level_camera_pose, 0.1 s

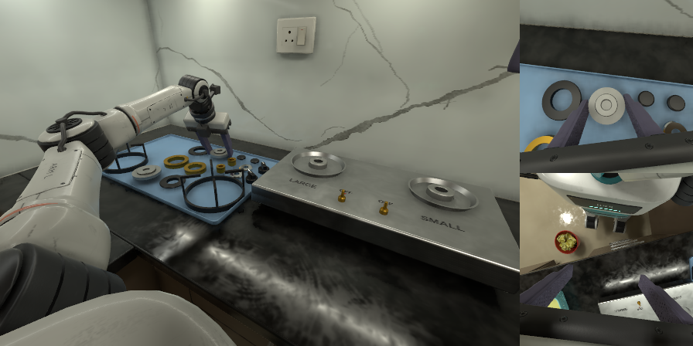R 173 0 69, 0 100 0, -59 0 81, 128. L -139 325 751, 12 87 47, 97 0 -24, 67. Base. Head 54 29. Camera 353, 0 48 88, 100 0 0
R543500267500600500441500581128 L465581438512587547597500476067 B500500500 E500500

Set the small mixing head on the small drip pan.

L465579438512588547597500475057 E499500
